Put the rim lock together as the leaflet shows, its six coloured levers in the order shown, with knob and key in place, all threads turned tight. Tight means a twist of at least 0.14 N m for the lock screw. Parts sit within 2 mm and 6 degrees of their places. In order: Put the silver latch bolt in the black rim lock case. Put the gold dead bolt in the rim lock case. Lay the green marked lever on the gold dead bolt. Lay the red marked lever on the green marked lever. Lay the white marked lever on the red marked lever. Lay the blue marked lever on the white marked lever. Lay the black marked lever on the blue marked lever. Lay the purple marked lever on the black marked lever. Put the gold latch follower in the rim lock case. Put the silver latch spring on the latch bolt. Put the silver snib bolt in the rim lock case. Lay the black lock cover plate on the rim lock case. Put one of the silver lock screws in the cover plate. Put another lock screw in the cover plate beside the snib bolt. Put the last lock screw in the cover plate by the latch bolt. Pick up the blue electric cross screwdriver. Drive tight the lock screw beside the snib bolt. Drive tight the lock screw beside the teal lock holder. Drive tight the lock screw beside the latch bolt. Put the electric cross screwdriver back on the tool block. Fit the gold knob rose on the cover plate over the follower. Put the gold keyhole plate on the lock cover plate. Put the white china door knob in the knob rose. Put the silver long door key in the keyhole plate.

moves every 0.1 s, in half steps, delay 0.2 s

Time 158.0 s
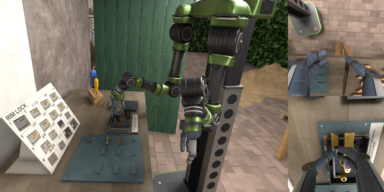C522 R465645523500600499600500509007t500488646i512513647m488511647e556613563 L546611384500600500499500400045t500532645i512469646m488470647e585613453

R501500501
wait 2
Rt500503499i500498499m500498499
Rt500501500i500500501m500500501
Rt500498500i500502500m500502500
Rt500497500i500503500m500503500
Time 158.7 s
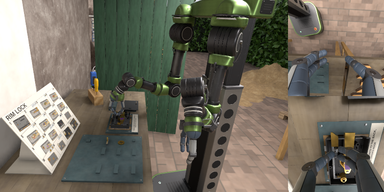C522 R465645523500600499600500510007t500488646i512513647m488512647e556613563 L546611384500600500499500400045t500532645i512469646m488470647e585613453

Rt500496499i500504499m500503499
Rt500496500i500503500
Rt500498500i500501500
Ri500499500
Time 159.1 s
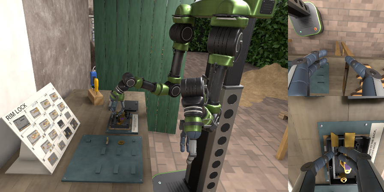C522 R465645523500600499600500510013t500485646i512516647m488514647e556613563 L546611384500600500499500400045t500532645i512469646m488470647e585613453

hold
hold
R501490501
R501482499
R502470485
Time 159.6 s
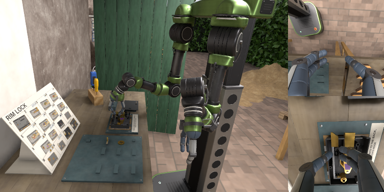C522 R465645523500600499600500510015t500483646i512516647m488515647e556613563 L546611384500600500499500400045t500532645i512469646m488470647e585613453

R500466465
R497470435500502500500
R494480408500504500500
R494488389
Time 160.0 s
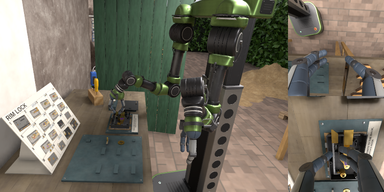C522 R465641520500600499600500510015t500483646i512516647m488515647e552613561 L546611384500600500499500400045t500532645i512469646m488470647e585613453

R494492378500504500500
R494494375500504500500
R494494375500504500500
R494492375499504501500
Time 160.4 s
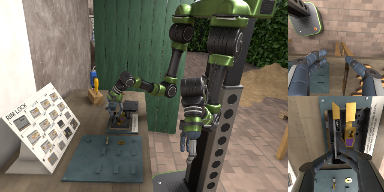C522 R463639500500600500600500508015t500483646i512516647m488515647e543610552 L546611384500600500499500400045t500532645i512469646m488470647e585613453

R494492375499504501500
R494494375500504500500
R493494377500506500500
R495498388
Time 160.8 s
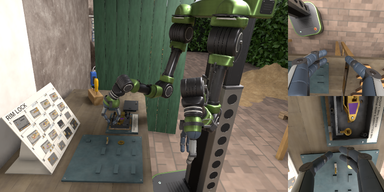C522 R462638479500600500600500505015t500483646i512516647m488515647e535605538 L546611384500600500499500400045t500532645i512469646m488470647e585613453

R495502405499504501500
R497508435
R499510463
R502508485
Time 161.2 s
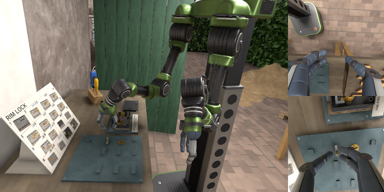C522 R461638460500600501600500502015t500483646i512516647m488515647e530598526 L546611384500600500499500400045t500532645i512469646m488470647e585613453

hold
hold
hold
hold
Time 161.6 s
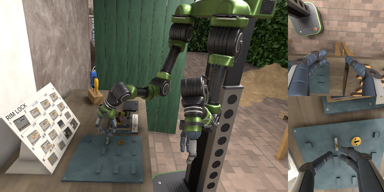C522 R461639456500600500600500502015t500483646i512516647m488515647e530598525 L546611384500600500499500400045t500532645i512469646m488470647e585613453

hold
R500498503
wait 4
R501502501
R503508503
R503518503500498500500
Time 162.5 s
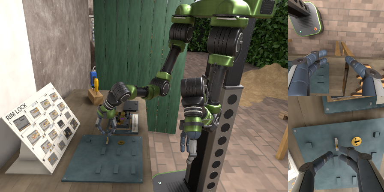C522 R460640456500600500600500502015t500483646i512516647m488515647e530598525 L546611384500600500499500400045t500532645i512469646m488470647e585613453

R503528503
R503534503
R503534503
R503526503
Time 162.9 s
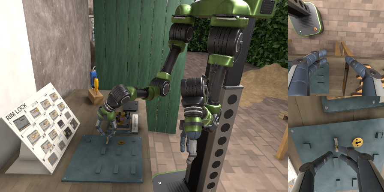C522 R461644456500600500600500503015t500483646i512516647m488515647e530598525 L546611384500600500499500400045t500532645i512469646m488470647e585613453

R501516504500500500500
hold
hold
hold
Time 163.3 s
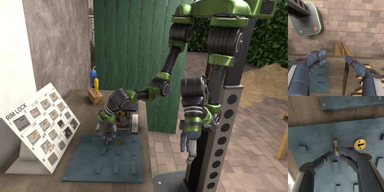C522 R461648456500600500600500503015t500483646i512516647m488515647e530598526 L546611384500600500499500400045t500532645i512469646m488470647e585613453

R501498501
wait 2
Rt500506500i500495500m500495500
hold
Rt500506500i500495500m500495500
Rt500506500i500494500m500495500
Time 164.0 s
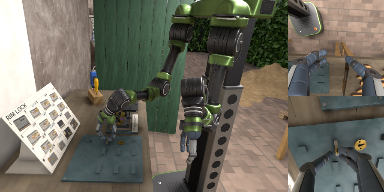C522 R461648456500600500600500503009t500487646i512513647m488513647e530598526 L546611384500600500499500400045t500532645i512469646m488470647e585613453

Rt500506500i500495500m500495500
Ri500494500m500495500
Rt500502499i500498499m500499500
Rt500504497i500495497m500498498
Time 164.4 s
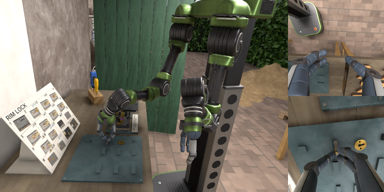C522 R461648456500600500600500503000t500492646i512510648m488507647e530598525 L546611384500600500499500400045t500532645i512469646m488470647e585613453

Rt500505497
Rt500506498i500494498m500498499
Rt500503499
hold
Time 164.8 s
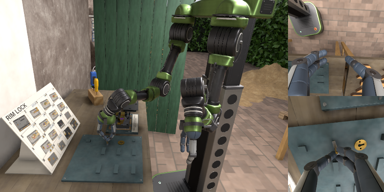C522 R461648456500600500600500503000t500493645i512510647m488505645e530598525 L546611384500600500499500400045t500532645i512469646m488470647e585613453

Ri500494498
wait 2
R501494501
R501488501
R501476501
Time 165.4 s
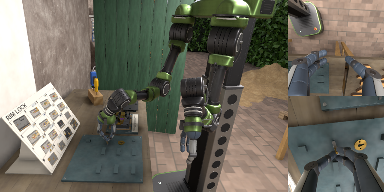C522 R461648456500600500600500503000t500493645i512509647m488505645e530598525 L546611384500600500499500400045t500532645i512469646m488470647e585613453

R501468501
R503460503
R503456503
R503454506
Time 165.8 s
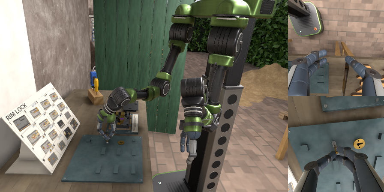C522 R461644456500600500600500503000t500493645i512509647m488505645e530598525 L546611384500600500499500400045t500532645i512469646m488470647e585613453

R504456510
R507464529500502500500
R515472552500504500500
R523484579500506500500
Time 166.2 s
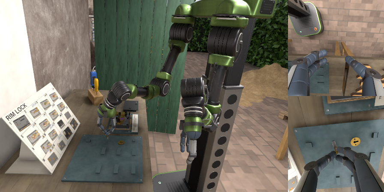C522 R461637457500600500600500503000t500493645i512509647m488505645e530598525 L546611384500600500499500400045t500532645i512469646m488470647e585613453

R531490602500508500500
R536496616501510499500
R535498622501510499500
R535500622501510499500
